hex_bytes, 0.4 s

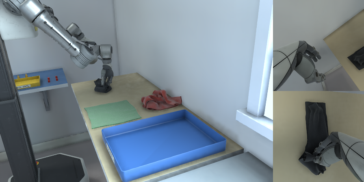R -256 535 1503, -23 72 -66, 23 70 68, 0, tips 17 41 135, 27 57 136, 6 58 136, -11 52 132. L -366 393 1796, 0 100 0, -94 0 -35, 50, tips 13 -17 134, 25 -84 135, 6 -84 136, -11 -84 131. Base. Camera 571, -2 37 93, 100 6 0

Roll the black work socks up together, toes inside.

7F680B7F782D7EB7F8FFF800800800800800800800800800800800800800800800800800800847800800800800800800800800800800800800800800800
